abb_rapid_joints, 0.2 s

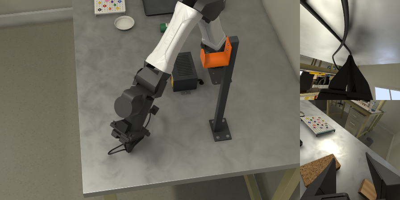R joints -62 -2 143 48 21 48, 289 -370 119, 80 48 -35, 60 -63 50, 75. L joints -42 23 106 13 90 -2, 403 613 15, 44 41 -80, -65 76 2, 2. Camera 419 1267 1118, -7 -60 -80, -99 15 -2
T_ROB_R: MoveAbsJ [-62.4,-1.5,142.5,48.2,20.7,48.2], vmax, fine, tool0;
T_ROB_R: g_MoveTo 75.0;
T_ROB_L: MoveAbsJ [-42.1,23.5,106.4,13.0,90.3,-1.9], vmax, fine, tool0;
T_ROB_L: g_MoveTo 2.3;

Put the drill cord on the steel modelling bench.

T_ROB_L: MoveAbsJ [-42.2,23.5,106.4,13.0,90.3,-1.9], vmax, fine, tool0;
T_ROB_L: g_MoveTo 0.0;
